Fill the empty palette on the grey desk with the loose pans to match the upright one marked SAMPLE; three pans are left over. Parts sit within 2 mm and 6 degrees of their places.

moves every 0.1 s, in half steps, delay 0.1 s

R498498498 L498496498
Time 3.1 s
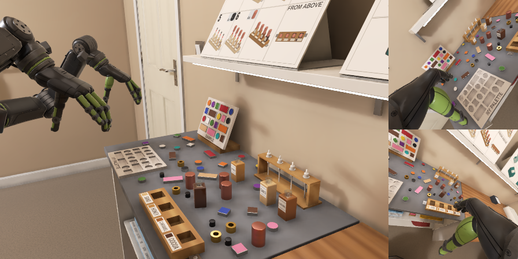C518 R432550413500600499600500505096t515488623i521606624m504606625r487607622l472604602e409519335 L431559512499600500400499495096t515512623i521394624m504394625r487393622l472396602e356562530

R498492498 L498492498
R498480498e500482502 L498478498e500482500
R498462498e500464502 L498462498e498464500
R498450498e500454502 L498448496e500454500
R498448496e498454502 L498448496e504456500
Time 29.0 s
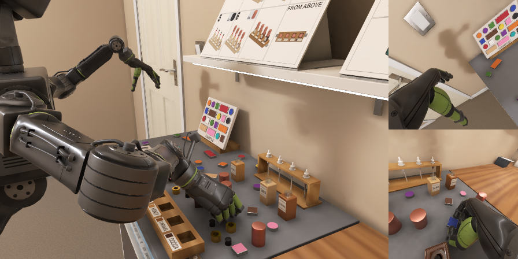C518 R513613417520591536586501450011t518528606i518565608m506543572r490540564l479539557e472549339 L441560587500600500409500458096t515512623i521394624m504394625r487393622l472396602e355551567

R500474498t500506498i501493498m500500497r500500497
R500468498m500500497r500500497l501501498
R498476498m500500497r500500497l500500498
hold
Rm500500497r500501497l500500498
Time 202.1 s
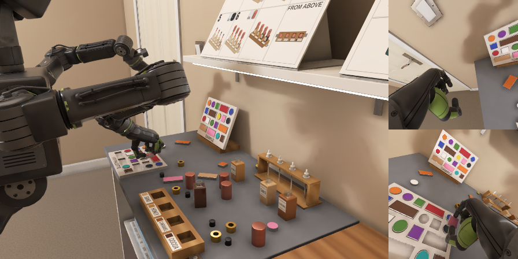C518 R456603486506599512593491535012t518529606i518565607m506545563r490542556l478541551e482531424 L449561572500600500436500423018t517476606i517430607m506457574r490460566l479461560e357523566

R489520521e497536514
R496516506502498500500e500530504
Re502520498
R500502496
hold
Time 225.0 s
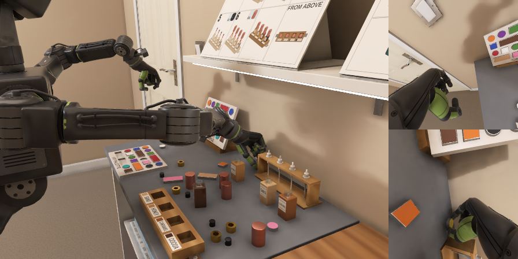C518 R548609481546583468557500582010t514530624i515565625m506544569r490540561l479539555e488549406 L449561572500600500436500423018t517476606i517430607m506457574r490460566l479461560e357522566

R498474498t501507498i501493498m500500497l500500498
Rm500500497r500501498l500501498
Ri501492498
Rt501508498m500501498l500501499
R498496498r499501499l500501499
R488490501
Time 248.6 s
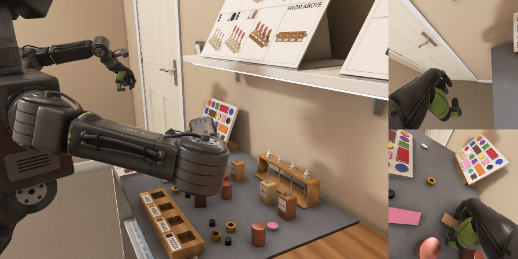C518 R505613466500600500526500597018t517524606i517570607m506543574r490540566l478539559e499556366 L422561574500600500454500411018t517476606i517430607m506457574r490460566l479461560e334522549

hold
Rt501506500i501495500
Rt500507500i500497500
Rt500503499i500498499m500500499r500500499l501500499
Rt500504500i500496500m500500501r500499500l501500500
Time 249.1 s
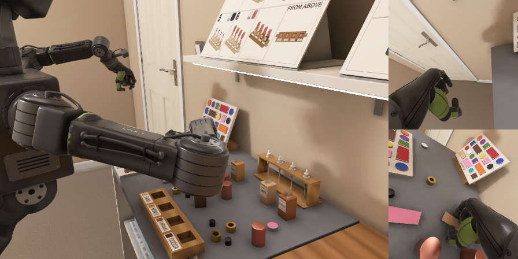C518 R505613466500600500526500597011t517529606i517567607m506543574r490540566l478539559e499556366 L422561574500600500454500411018t517476606i517430607m506457574r490460566l479461560e334522549

Rt500497500i500498500r500500499
Rt500500499i500496499m500500498r500500498l500500499
R498498498r500500497l500500497
R500492498t501503499i501496499m500500497r500500497
R500484498t501504499i501496499m500500497r500500497l501500497
R500474498i501495499m500500497r500500497
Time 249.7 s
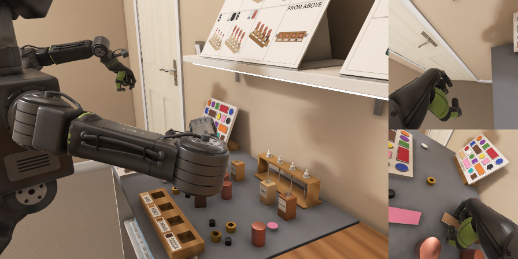C518 R505613466500600500526500597011t517528606i518565607m506543571r490540563l479539557e499556366 L422561574500600500454500411018t517476606i517430607m506457574r490460566l479461560e334522549

R498468498t500505498i501494498m500500497r500500497l500501498
R498476498t500506498i501493498m500500497r500501497l500501498
hold
Ri501493497m500500497r500501498l500501498
hold
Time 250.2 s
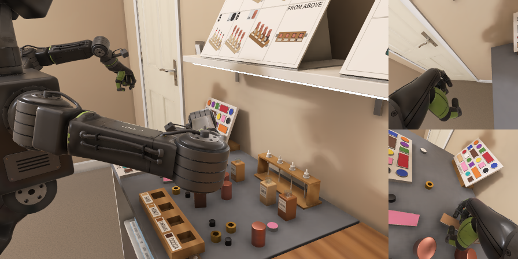C518 R505607466500600500526500597011t518528607i518565608m506543566r490541559l479540553e499554366 L422561574500600500454500411018t517476606i517430607m506457574r490460566l479461560e334522549

R500494500
R498482506500504502500t500507497m500501498r499501499l500501499
R491470515500510502500
R464470528498516502500
R434480542498522504500m500501499r500501499
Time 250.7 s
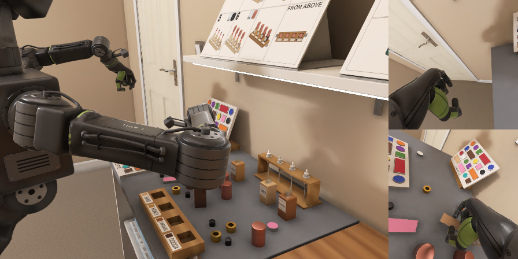C518 R504604468499600500531501595011t518528607i518565608m506544563r490542557l478542551e500553368 L422561574500600500454500411018t517476606i517430607m506457574r490460566l479461560e334522549

R415488551498526506500
R405494551498528506500
R401496550498528504500
R401498550498528506500
R401500548500528506500
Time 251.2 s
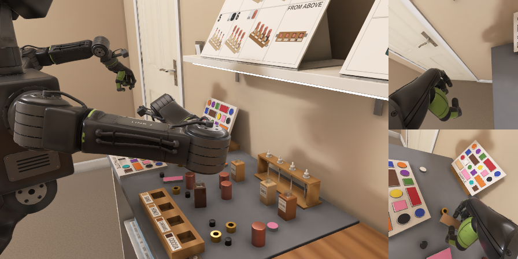C518 R480602482494600499553504585012t518528607i518565608m506545562r490542556l478542551e502557388 L422561574500600500454500411018t517476606i517430607m506457574r490460566l479461560e334522549

R402504546500528506500
R403506548500528506500
R405506551500528506500
R409506557500528504500e448504615
R411504563502528504500e444474615
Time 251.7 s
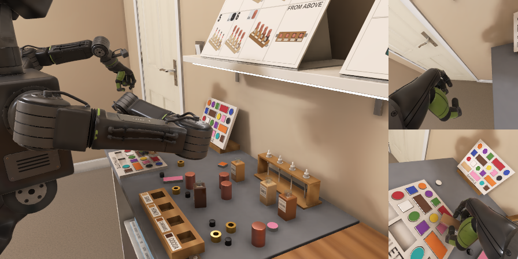C518 R454603495488599501573508568012t518528607i518565608m506545562r490542556l478542551e495562418 L422561574500600500454500411018t517476606i517430607m506457574r490460566l479461560e334522549

R414504567502528504500e436468610
R415504565502528504500e425484598
R417502557504526504500e423482586
R424502546504524504500e430486568
R437504522504518504500
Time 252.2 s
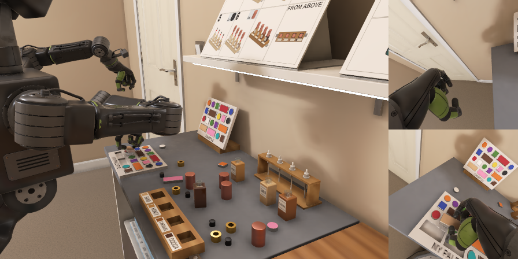C518 R431605513486599506587509548012t518528607i518565608m506545562r490542556l478542551e477557446 L422561574500600500454500411018t517476606i517430607m506457574r490460566l479461560e334522549

R452506497502512502500
R473510489
R490512493
R498508496
hold
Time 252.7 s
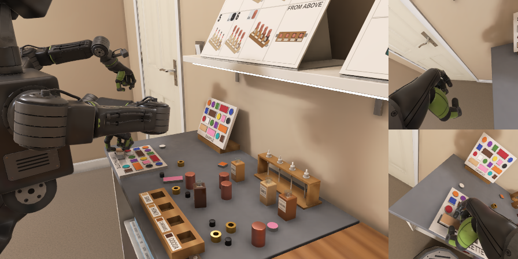C518 R422607513485599508590510541012t518528607i518565608m506545562r490542556l478542551e468558452 L422561574500600500454500411018t517476606i517430607m506457574r490460566l479461560e334522549

hold
hold
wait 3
R498500498504500502500
R498504498506500502500
R500506498504500502500
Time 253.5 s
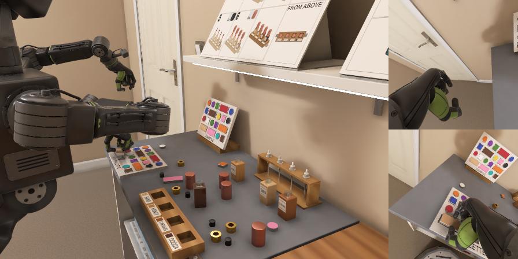C518 R422608514484598510590510542012t518528607i518565608m506545562r490542556l478542551e468559452 L422561574500600500454500411018t517476606i517430607m506457574r490460566l479461560e334522549

R500506500
R502504502
R502502504
hold
R500500498502500498500
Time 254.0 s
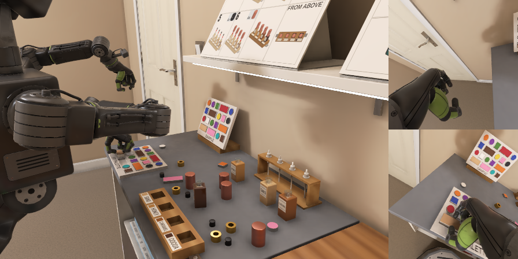C518 R422610514484598511590510542012t518528607i518565608m506545562r490542556l478542551e468559452 L422561574500600500454500411018t517476606i517430607m506457574r490460566l479461560e334522549

R498502496508500494500
R498502494514500491500
R498500496512500493500
hold
hold
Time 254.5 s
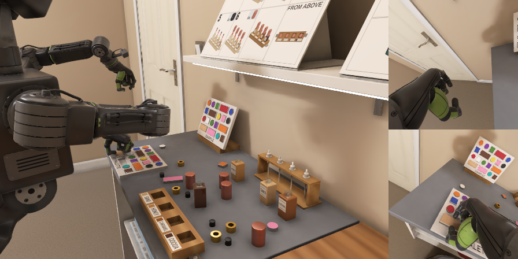C518 R422611514489598518591503542012t518528607i518565608m506545562r490542556l478542551e468560452 L422561574500600500454500411018t517476606i517430607m506457574r490460566l479461560e334522549

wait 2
Rt500503499i501496499
Rt501500500i500499500
Rt500498500i500502500
hold
Ri499503500m500500501r500500501l500500501
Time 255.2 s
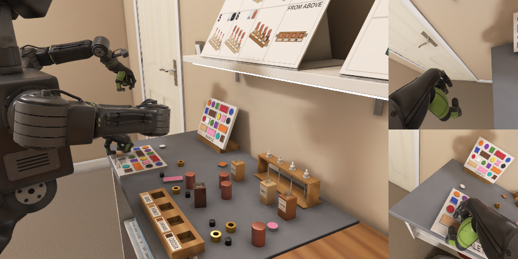C518 R422611514489598518590503543013t518527607i518565608m506545562r490542556l478542551e468560452 L422561574500600500454500411018t517476606i517430607m506457574r490460566l479461560e334522549

Rm500499505r500499502l501498503
R500494496m500498507r500498506l501497504
R502486496m500498508r500499504l501497504
R506478494500496498500t499498499i500503499m500500506l500499505
R509472489498488498500m500500504r500500502l500501503
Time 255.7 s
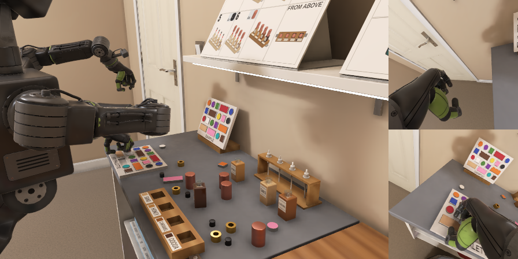C518 R422609514489598518590503543014t518526607i517568608m506543571r490541561l479538556e468559452 L422561574500600500454500411018t517476606i517430607m506457574r490460566l479461560e334522549

R523474477498480498500l500501503
R540484462498472498500t500499500m500500501r500500502
R553494451496466496500r500500502e569488440
R555498447496464496500r500500502
R553496447496466496500m500500501r500500502
